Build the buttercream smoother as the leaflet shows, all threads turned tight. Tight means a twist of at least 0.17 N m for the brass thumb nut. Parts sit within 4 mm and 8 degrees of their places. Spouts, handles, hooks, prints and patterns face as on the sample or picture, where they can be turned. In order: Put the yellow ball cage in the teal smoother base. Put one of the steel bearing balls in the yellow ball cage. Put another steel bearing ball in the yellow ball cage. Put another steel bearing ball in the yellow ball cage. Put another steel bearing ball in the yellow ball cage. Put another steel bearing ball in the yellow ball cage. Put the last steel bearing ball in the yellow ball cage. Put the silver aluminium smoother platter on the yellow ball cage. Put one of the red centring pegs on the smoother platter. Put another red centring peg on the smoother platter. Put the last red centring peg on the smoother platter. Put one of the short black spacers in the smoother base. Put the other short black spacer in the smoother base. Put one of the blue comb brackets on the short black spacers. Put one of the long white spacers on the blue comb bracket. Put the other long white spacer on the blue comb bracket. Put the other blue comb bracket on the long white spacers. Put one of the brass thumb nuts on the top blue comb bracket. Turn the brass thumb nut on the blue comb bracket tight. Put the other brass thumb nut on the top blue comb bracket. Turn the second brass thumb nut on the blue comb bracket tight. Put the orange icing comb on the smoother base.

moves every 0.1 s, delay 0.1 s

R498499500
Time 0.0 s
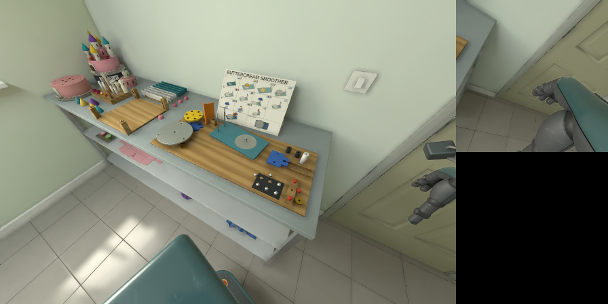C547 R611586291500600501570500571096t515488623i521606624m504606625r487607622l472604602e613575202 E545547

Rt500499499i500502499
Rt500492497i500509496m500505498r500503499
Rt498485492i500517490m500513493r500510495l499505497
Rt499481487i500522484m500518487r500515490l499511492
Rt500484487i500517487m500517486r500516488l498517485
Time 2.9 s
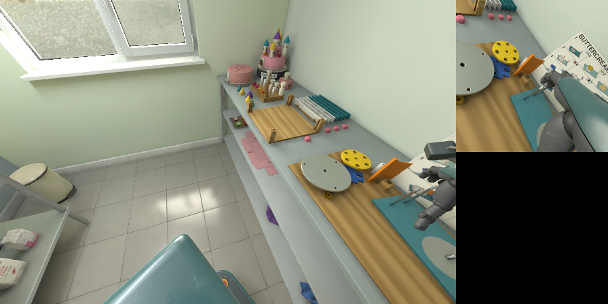C547 R611586290500600500570500571096t515463606i521630607m504630608r487631605l470623586e614575201 E545547

B499518533
B499512521
B500505510
hold
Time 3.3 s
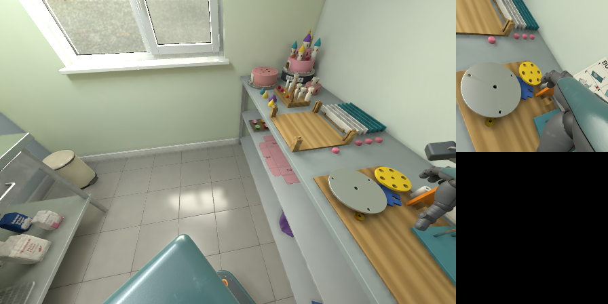C547 R611586290500600500570500571096t515463606i521630607m504630608r487631605l470623586e614575200 E545547

hold
hold
hold
hold
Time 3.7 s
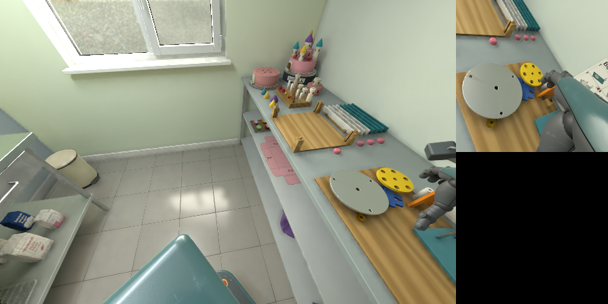C547 R611586291499600501570500571096t515463606i521630607m504630608r487631605l470623586e613576202 E545547

hold
hold
hold
E495500
E476500
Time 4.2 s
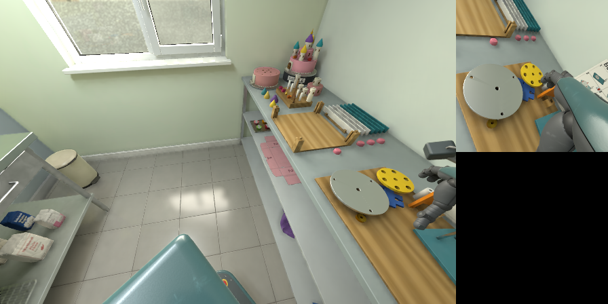C547 R611586291500600501570500571096t515463606i521630607m504630608r487631605l470623586e613575201 E545547

E447499
E412499
E380499
E356499
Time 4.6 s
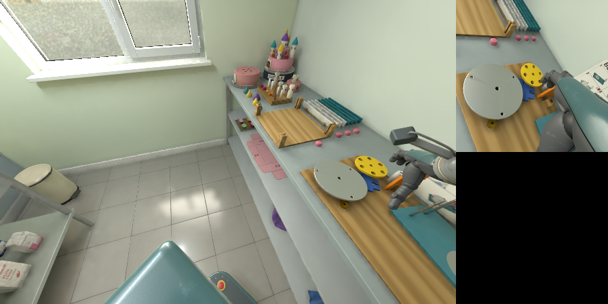C547 R600586307499600501558500581096t515463606i521630607m504630608r487631605l470623586e616576220 E536546

E343499
E340498
E349498
E369499
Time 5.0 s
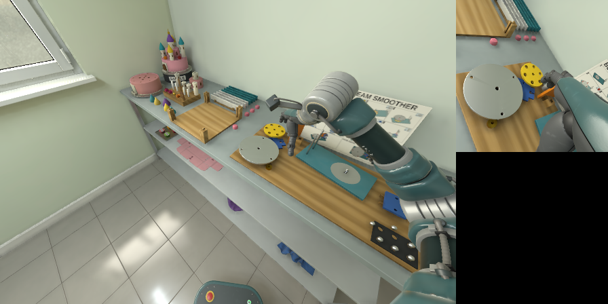C546 R538586350499600500502500600096t515463606i521630607m504630608r487631605l470623586e601576287 E501546

E399499
E435500
hold
hold
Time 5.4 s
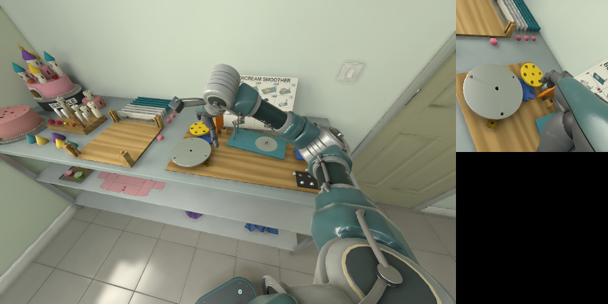C546 R479586353499600500456500590096t515463606i521630607m504630608r487631605l470623586e564576327 E474546

hold
hold
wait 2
R497502504t500502501i500499501m500498501r500497502l501498503
R493506512t500507506i500493506m500492506r500492507l502495506
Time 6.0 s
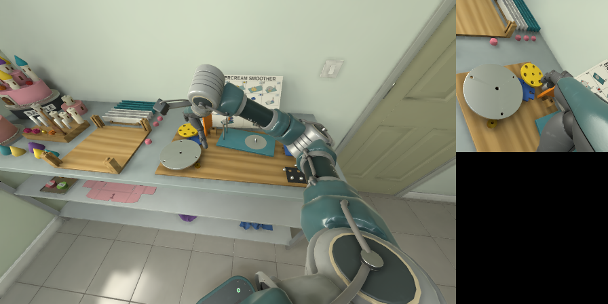C546 R473586352499600500451500587096t515463606i521630607m504630608r487631605l470623586e559576330 E471546

R487512526500501500500t500511509i500491508m500491508r500491507l501498503
R483516537500502500500t500507506i500497502m500499501r500496503l501499502
R479519545501502500500t500498498i500498501m500499501r500498501l501498502
R478521549501502500500t500499499i500496503m500496503r500497503l501497503
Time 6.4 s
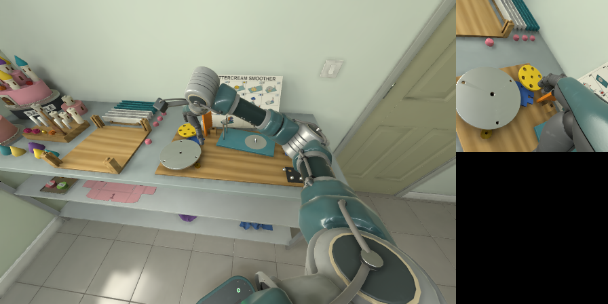C546 R468590362499600499452500588096t515472614i521622614m504623614r487623611l471619590e555577331 E471546

R477521550501502501500i500496503m500495504
R477521550502502501500t500502502i500497503m500496503l500498502e470505503
R477521550502502501500t500502502i500499501e466505502
R477522550502502501500t500502502
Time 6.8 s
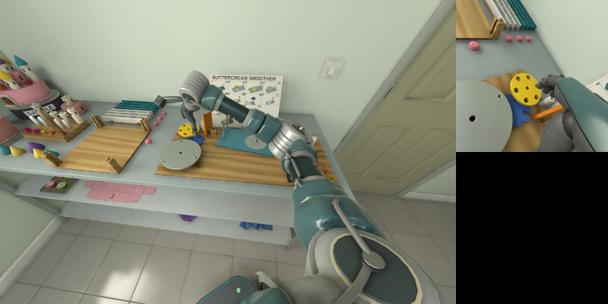C546 R459599382499600500455500589096t515472613i521619616m504620617r487620614l472616593e545578332 E471546

R477522551501503501500t500504502i500497501m500499500
R477522549t500514506i500491504m500495502
R479522545502502500500t500501500i500501500m500501500
R482523538502502500500m500502499
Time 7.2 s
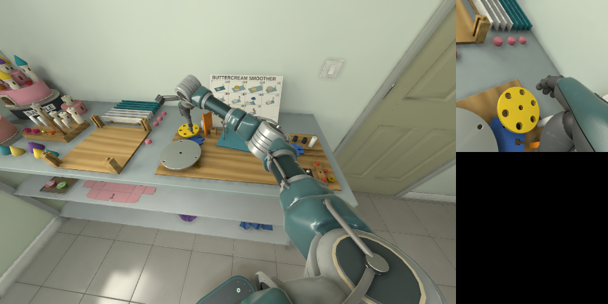C546 R450608402499600500457500590096t515478617i521615618m504617618r487620614l472616594e528577332 E471546

R489522524
R495518510i500501499
R500512501
hold
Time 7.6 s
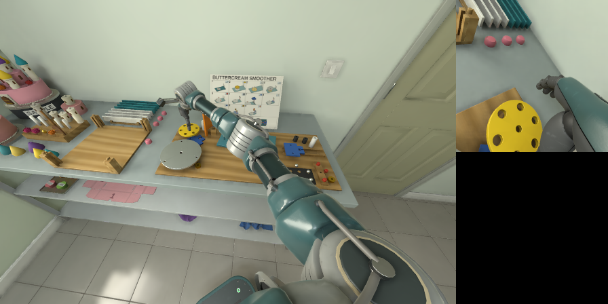C546 R446617414499600501459499591096t516476616i521618617m504619617r487620614l472616594e515574330 E471546

hold
R499499498
hold
hold
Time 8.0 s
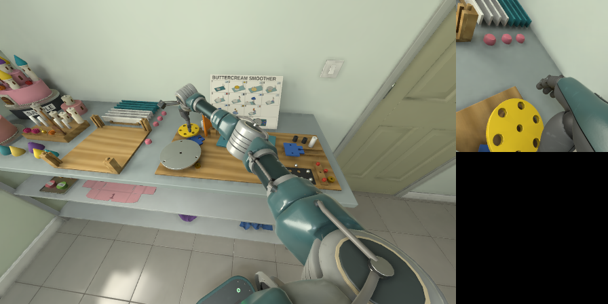C546 R446618414499600502459498591096t515476616i521618617m504619617r487620614l472616594e514575330 E471546

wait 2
R500498497
R500498496
R500498496
hold
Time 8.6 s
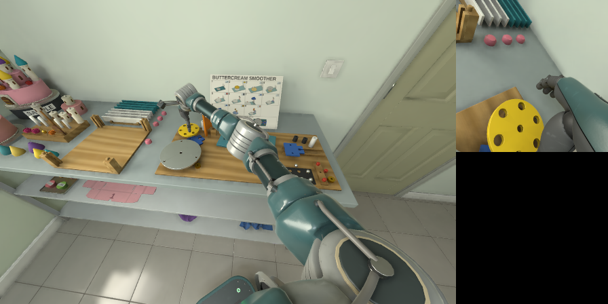C546 R446618414499600502459498591096t515476616i521618617m504619617r487620614l472616594e515575330 E471546

hold
R501505498
R501511499
R502520499501500500500
R501523499
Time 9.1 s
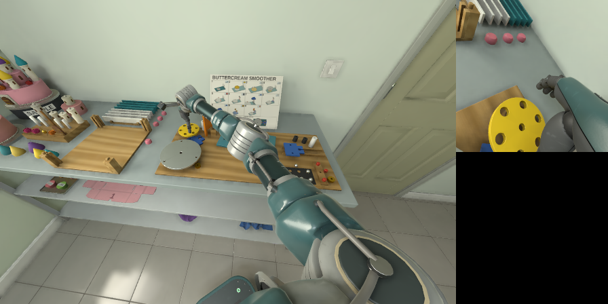C546 R446620414499600501459498591096t515476616i521618617m504619617r487620614l472616594e515576330 E471546

R501521498
R500515498
R499507498
hold
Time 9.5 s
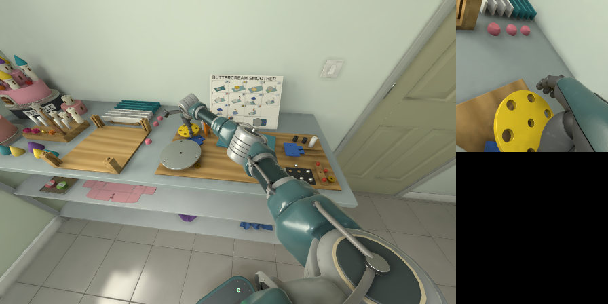C546 R446628414498600502459497591096t515476616i521618617m504619617r487620614l472616594e514579329 E471546

hold
hold
Rt500501501i500497502m500498502r500496502l500497502
Rt500504503i500495503m500495503r500493504l500495504
Ri500495503m500495503l500495504
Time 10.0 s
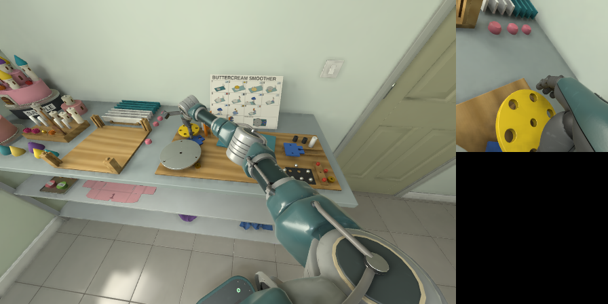C546 R446629414498600502459497591096t515476616i521617618m504618618r487617615l472614595e514579329 E471546

Rt500504502i500495503m500495503r500495503l500495504
Rt500503501m500496503r500495503l500495504
Rt500502501i500496503m500496503r500495503l500495503
Rt500502502i500496503m500495503r500495502l500494504
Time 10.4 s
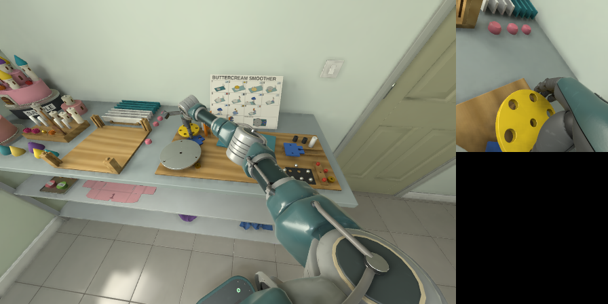C546 R446629414498600502459497591096t515481619i521611622m504611623r488609620l472606601e514579329 E471546

Rt500502502i500494503m500495503r500495501
Rt500505503i500496502m500495502r500495501l500498501
Rt500502500i500498500m500494500r500494500l501498501
Rt500502500m500499500r500495500l501496502
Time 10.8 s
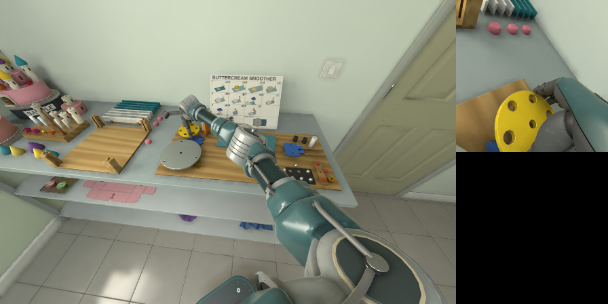C546 R446629414498600503459497591096t515481620i521608623m504606625r488604622l472601604e514579329 E471546

Rt500514504i500494502m500499500r500498500l499500500
Rt500522507i500491503m500497501r500499500l499501499
Rt500529507i500487504m500494501r500498501
R501499498t500528506r500497501
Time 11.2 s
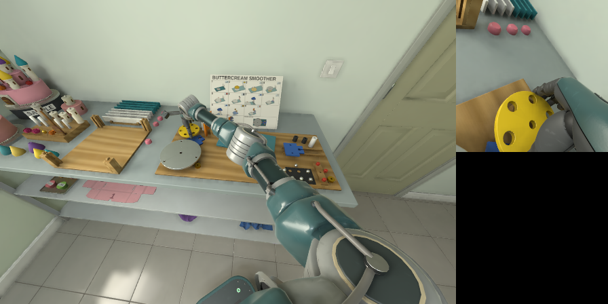C546 R446629414498600503459497591096t515482621i521607624m504605625r487601621l472598606e514579329 E471546

R500494498r500496501
R500484498t500526506m500493501r500496501
R500466498
R500450498e500482504
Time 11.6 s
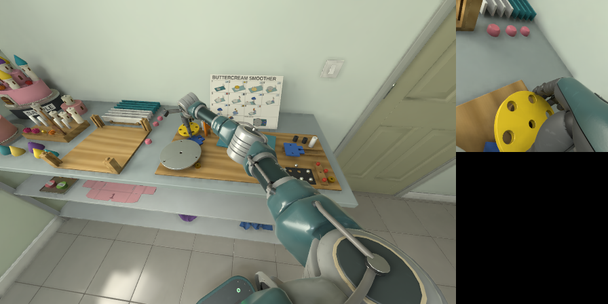C546 R446625414499600502459497591096t515483621i521607624m504606626r487601622l472597606e515578329 E471546

R500440497
R502439497
R513443495500502500500
R527450492500505500500
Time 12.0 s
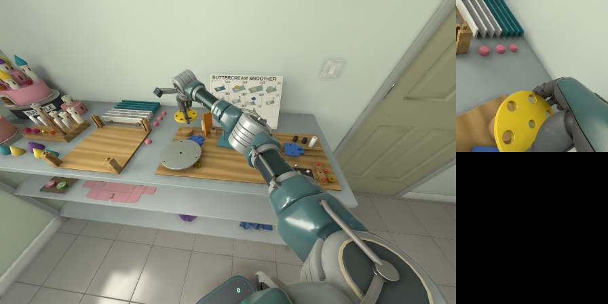C546 R448600413498600503460497591096t515483621i521607624m504606626r487601622l472597606e518568332 E471546

R543464489500507500500
R554478488500509500500
R560492486499510500500e553513500
R560498486499510500500
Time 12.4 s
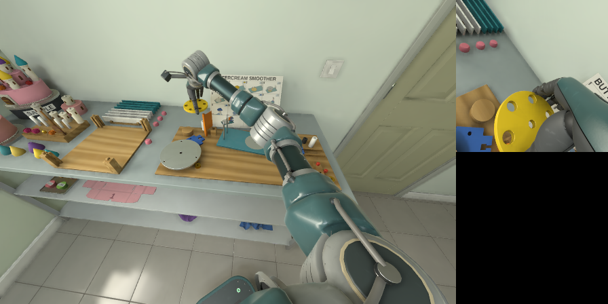C546 R464590410498600503469496595096t515483621i521607624m504606626r487601622l472597606e532567334 E471546

R560503486499510500500
R560505486500510499500
R560507486500510499500i498487504m501493501r501497500
R560508486499510500500
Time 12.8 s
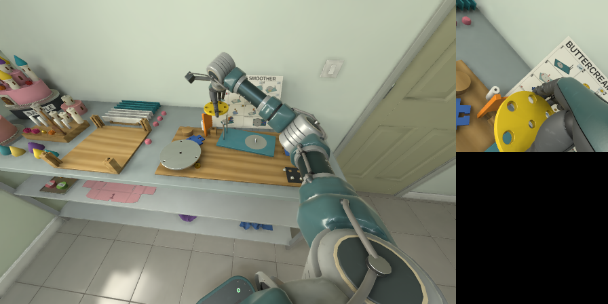C546 R488591405499600503482496598096t515483621i521607624m504606626r487601622l472597606e553572332 E471546

R559511486499510500500
R558514486499510500500
R556519487500510500500
R554525488500509500500t499526506r501496501
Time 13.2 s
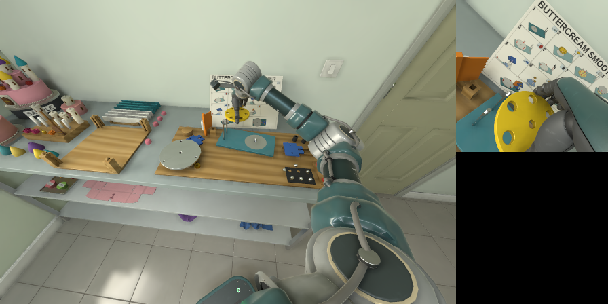C546 R512596400499600503496497600096t515483621i521607624m504606626r487601622l472597606e573573324 E471546

R548534489500508499500
R541541490499507499500
R530546492499505499500
R520547494500504500500
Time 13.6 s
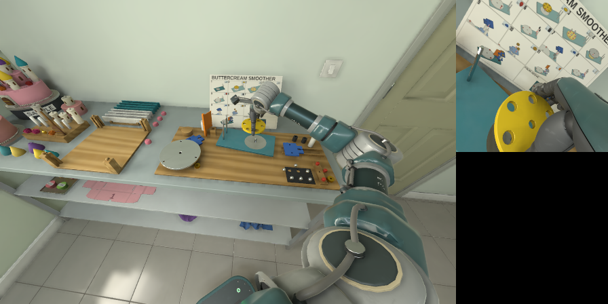C546 R530611397499600502507498600096t515482621i521607624m504606626r488601622l472597606e588573314 E471546

R509538496
R503525498
R500511499
hold
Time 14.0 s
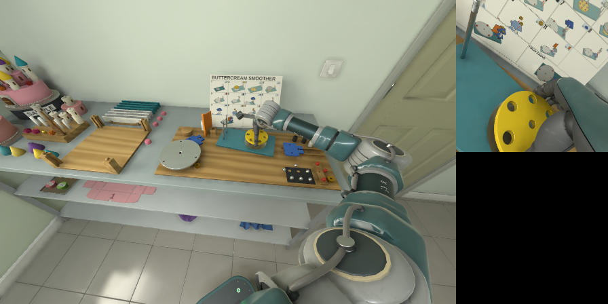C546 R534625396499600502510498599096t515482621i521607624m504606626r488601622l472597606e592575310 E471546

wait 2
R500500499
R500501500500500501500
R499503500
R499504500
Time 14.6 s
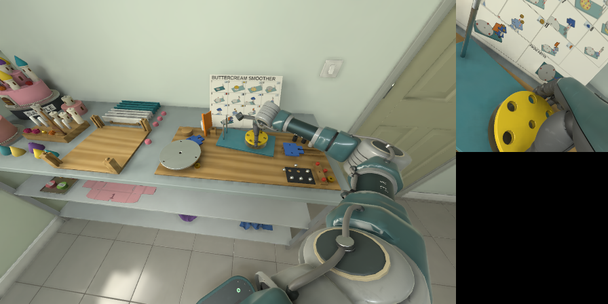C546 R534625396499600502510498599096t515482621i521607624m504606626r488601622l472598606e592575310 E471546

R499505499
R500505499
R500504498
R500504498t499525506i500487504
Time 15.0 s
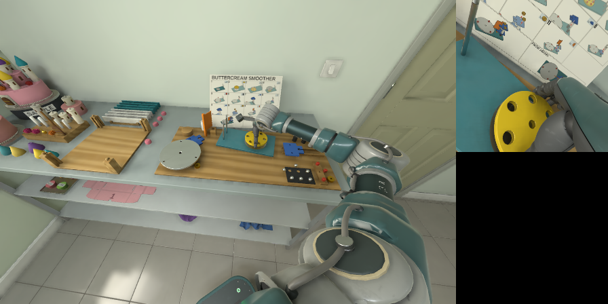C546 R534628396498600502510498599096t515482621i521607624m504606626r488601622l472598606e592576310 E471546

R499504498
R499505499
R499505499
R500504499
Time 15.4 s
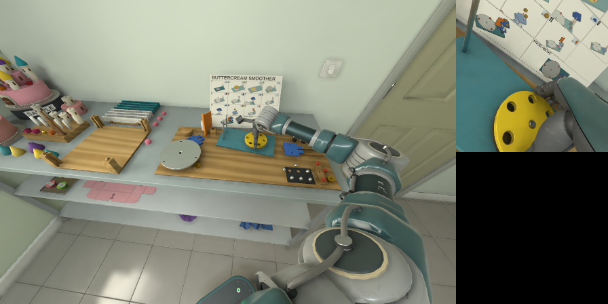C546 R534630396498600502510498599096t515482621i522607624m504606626r488601622l472598606e592576310 E471546

R500503498
hold
hold
Rt500512504i499494502m500496501r500498500l500501500
